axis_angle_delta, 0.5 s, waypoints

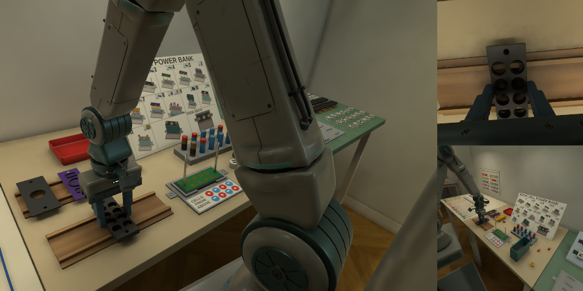R 410 127 830, -1 0 -100, -14 99 0, 48. Camera -66 250 1282, 68 -55 -48, -58 -81 12

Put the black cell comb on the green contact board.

position: 0.4 -1.9 4.9; rotation: 0.00 -0.02 1.00 7.2; gripper: 3.8
